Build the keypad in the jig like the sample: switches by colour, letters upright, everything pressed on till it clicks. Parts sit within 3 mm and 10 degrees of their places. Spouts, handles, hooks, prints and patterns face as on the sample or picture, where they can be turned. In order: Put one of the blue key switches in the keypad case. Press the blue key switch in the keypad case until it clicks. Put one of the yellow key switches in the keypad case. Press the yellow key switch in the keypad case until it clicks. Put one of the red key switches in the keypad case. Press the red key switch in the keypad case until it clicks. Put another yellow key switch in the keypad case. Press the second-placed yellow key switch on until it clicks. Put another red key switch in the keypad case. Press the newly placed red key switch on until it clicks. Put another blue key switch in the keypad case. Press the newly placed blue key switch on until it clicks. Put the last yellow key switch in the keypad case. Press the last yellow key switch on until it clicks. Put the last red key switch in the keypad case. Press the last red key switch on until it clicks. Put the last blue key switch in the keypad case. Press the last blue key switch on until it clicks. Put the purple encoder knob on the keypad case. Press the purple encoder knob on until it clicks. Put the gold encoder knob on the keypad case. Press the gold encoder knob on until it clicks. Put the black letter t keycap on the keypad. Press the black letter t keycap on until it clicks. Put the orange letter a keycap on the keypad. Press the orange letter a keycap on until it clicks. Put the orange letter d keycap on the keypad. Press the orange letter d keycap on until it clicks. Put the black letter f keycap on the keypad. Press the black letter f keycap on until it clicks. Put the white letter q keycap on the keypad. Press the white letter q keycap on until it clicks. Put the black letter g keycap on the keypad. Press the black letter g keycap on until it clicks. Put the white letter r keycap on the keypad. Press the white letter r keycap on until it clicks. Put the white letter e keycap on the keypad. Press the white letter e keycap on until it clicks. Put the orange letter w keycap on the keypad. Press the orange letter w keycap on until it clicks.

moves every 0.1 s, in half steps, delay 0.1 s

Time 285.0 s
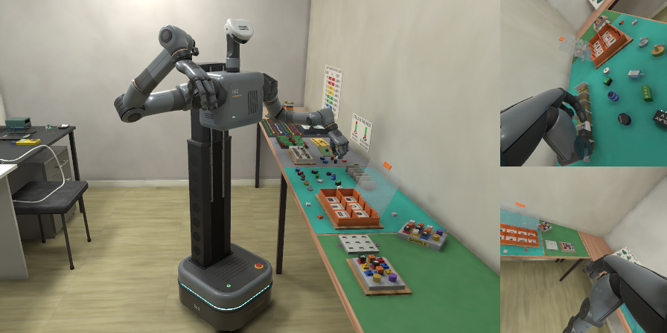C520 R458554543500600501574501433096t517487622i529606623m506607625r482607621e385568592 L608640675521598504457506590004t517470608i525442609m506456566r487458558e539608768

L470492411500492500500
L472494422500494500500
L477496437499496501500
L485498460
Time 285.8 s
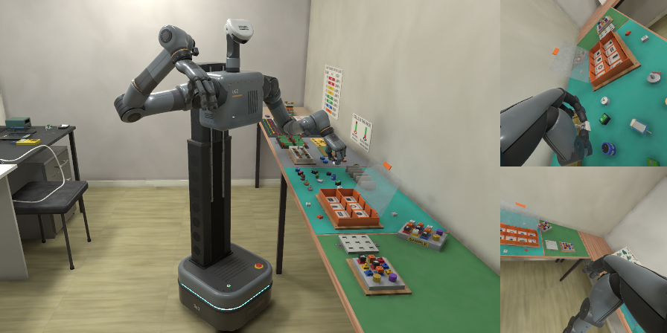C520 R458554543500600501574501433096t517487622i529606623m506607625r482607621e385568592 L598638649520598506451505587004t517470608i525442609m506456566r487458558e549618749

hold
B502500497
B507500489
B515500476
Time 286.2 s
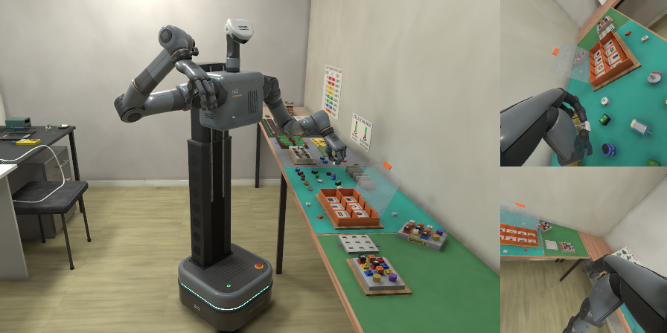C520 R457553543500600501574500433096t517487622i529606623m506607625r482607621e385568592 L599638648520598506451505587004t517470608i525442609m506456566r487458558e549618748

R502502496 L502502496 B523499462
B530499451
R500502494 B536498442
L500500497 B542497435
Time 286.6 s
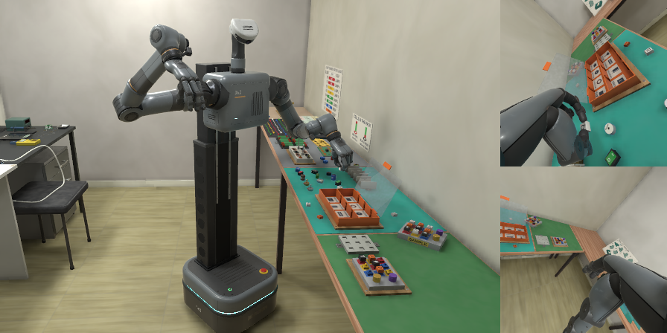C520 R448553537500600501566501424096t517487622i529606623m506607625r482607621e382568595 L601638625521598503462505592004t517470608i525442609m506456566r487458558e562618733

R499500499 B545497429
R499502499 L499500496500502500500 B548497427
B549496425
B549496423
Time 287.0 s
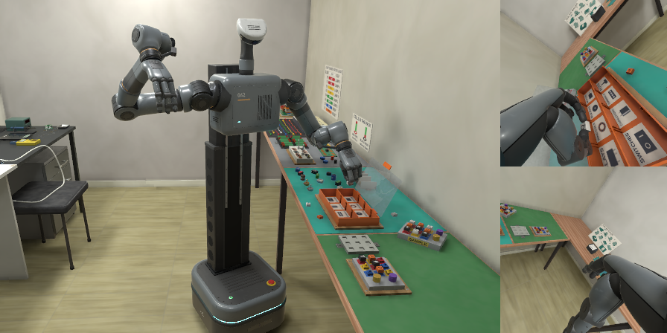C520 R427554530500600501545501411096t517487622i529606623m506607625r482607621e377568602 L596638577520598498486505599004t517470608i525442609m506456566r487458558e587618688

R497500500 B547496426
B545497433
B541497440
L500500503 B535498447
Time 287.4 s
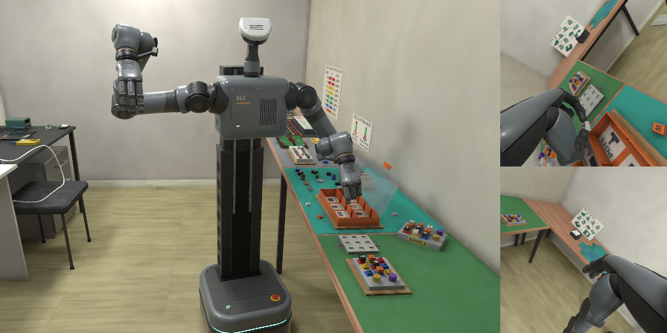C520 R409554528500600501527501404096t517487622i529606623m506607625r482607621e375568608 L585638541520598494506505600004t517470608i525442609m506456566r487458558e596618657

R501498501 B529498456
L500498506 B522499467
B514499479
R503498503 B506499491
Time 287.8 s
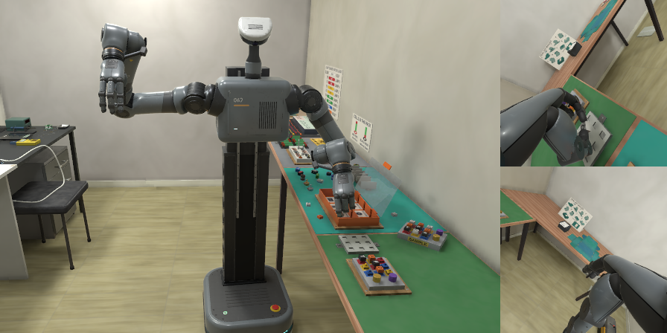C520 R398554527500600501515501401096t517487622i529606623m506607625r482607621e373568612 L574638519519598492518505598004t517470608i525442609m506456566r487458558e600618629

L504498504
R503498503 L504498504499498501500
hold
hold
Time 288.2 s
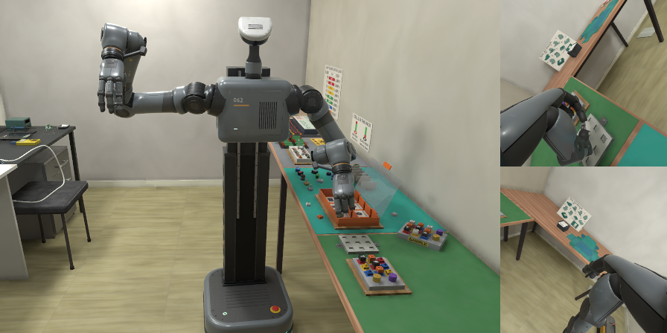C520 R398553528500600500514500401096t517487622i529606623m506607625r482607621e373568612 L574638519518598491518506598004t517470608i525442609m506456566r487458558e600618627

hold
hold
hold
L506500492500496500500 B500500500
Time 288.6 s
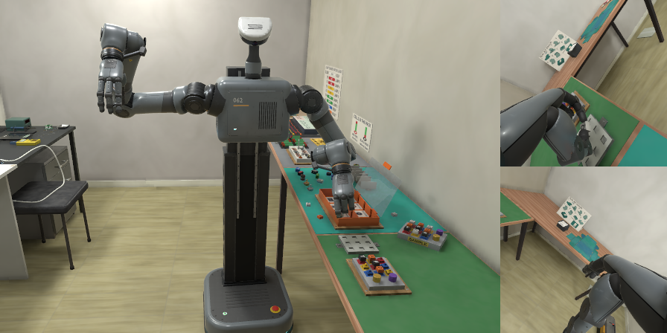C520 R398554528500600501514501401096t517487622i529606623m506607625r482607621e373568612 L574638518518598491518506598004t517470608i525442609m506456566r487458558e600618627

L514500477500492500500
L526502454500486500500
L541504435500480500500
L550508421500474500500
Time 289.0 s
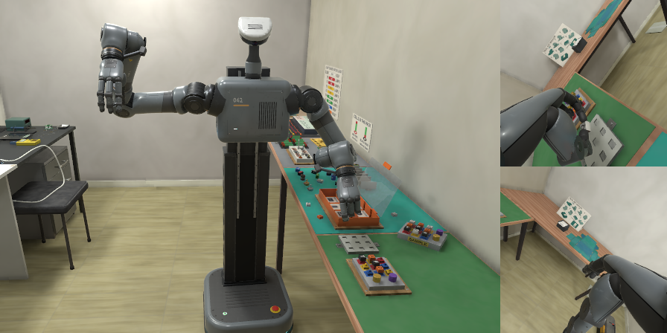C520 R398553528500600501514501401096t517487622i529606623m506607625r482607621e373568612 L578638511519598493510505599004t517470608i525442609m506456566r487458558e599619622

L553512413500472500500
L553518413499472499500
L550522416499472499500
L544524427499476499500
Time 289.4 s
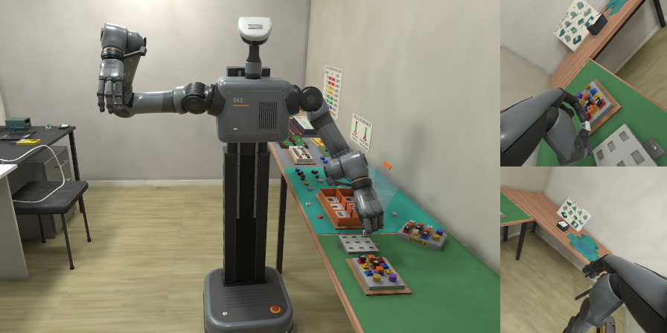C520 R398554528500600501514501401096t517487622i529606623m506607625r482607621e373568612 L589642493520598498489505599004t517470608i525442609m506456566r487458558e596619606

L536524442499482499500
L524524461499488499500
L514522479499492499500
L505518490
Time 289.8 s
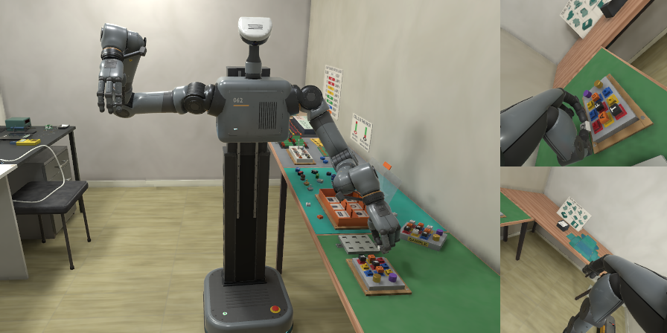C520 R398554527500600501514501401096t517487622i529606623m506607625r482607621e373568612 L597647481521598500476505597004t517470608i525442609m506456566r487458558e592617593

L501512499
L500506500
hold
hold
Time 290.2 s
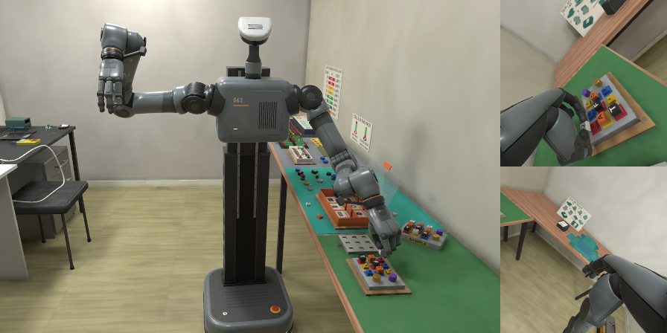C520 R398554528500600501514501401096t517487622i529606623m506607625r482607621e373568612 L597649481521598500476505597004t517470608i525442609m506456566r487458558e592618593

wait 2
L500502497500496500500
L497504494500492500500
L496508493500492500500
L496512493
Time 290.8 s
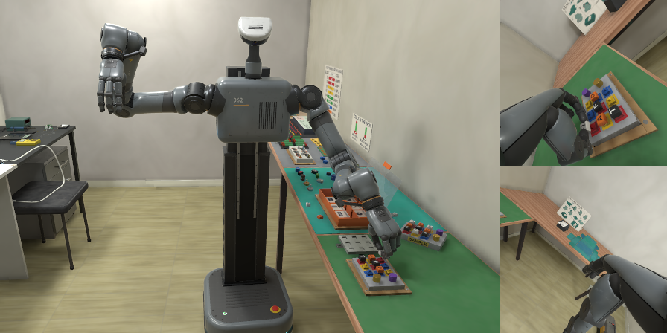C520 R398554528500600501514501401096t517487622i529606623m506607625r482607621e373568612 L596650480521598501472505596004t517470608i525442609m506456566r487458558e590618592

L497512497500498500500
L500510500
hold
hold
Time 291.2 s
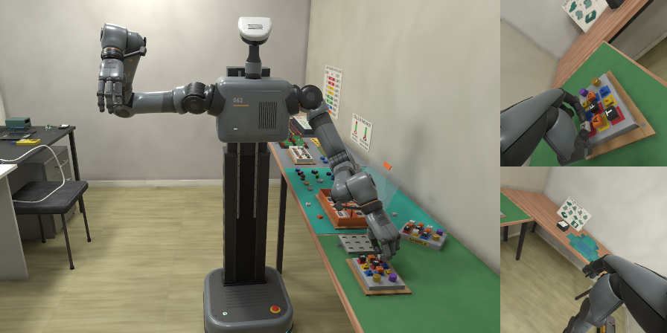C520 R398554528500600501514501401096t517487622i529606623m506607625r482607621e373568612 L596652479521598501471505595004t517470608i525443609m506456566r487458558e590618591

hold
Lt501498499i500502499
Lt501500500i500501500
Lt500501500i500499500
Lt500502500i500498500
